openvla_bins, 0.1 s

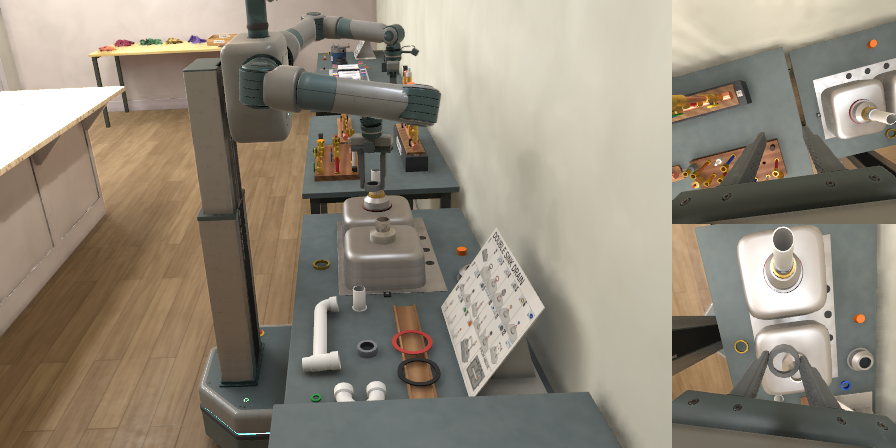R 120 -129 1952, 4 91 41, 96 7 -26, 55. L 228 -483 2365, 4 91 42, -10 42 -90, 67. Base. Camera 984, -4 -91 -42

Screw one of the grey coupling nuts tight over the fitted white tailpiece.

130 116 144 128 122 126 90 128 128 128 128 128 128 133 128 128 128
